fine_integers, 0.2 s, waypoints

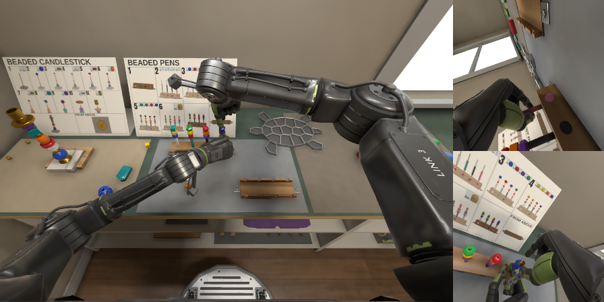R 553 16 171, 0 0 -100, 97 -24 0, 11, tips 14 29 125, 16 65 125, 6 43 74, -10 40 65, -21 39 59. L 547 17 73, 92 -1 -39, 0 100 -2, 0, tips 12 -38 124, 16 -56 125, 7 -45 63, -10 -43 56, -22 -42 51. Base. Head 0 50. Camera 99 1 560, 64 0 -77, 0 -100 0
55297,1587,17141,24753,19308,-79,1063,1444,2853,12468,1569,6522,12533,625,4309,7394,-968,3970,6549,-2124,3915,5922,54697,1699,7287,-116,19701,-165,0,1167,-3752,12366,1606,-5625,12490,650,-4485,6291,-1027,-4326,5576,-2200,-4171,5058,0,0,0,14,8737

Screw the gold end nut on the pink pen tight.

55296,1668,17931,24751,19322,-79,1053,1461,2855,12478,1575,6518,12461,613,4317,7444,-963,3966,6521,-2106,3920,5861,54673,1780,6549,-68,19834,-46,0,1726,-6659,10981,2205,-2811,11013,644,-4497,6325,-1063,-4277,5536,-2160,-4169,5052,6,8,-1,23,8737
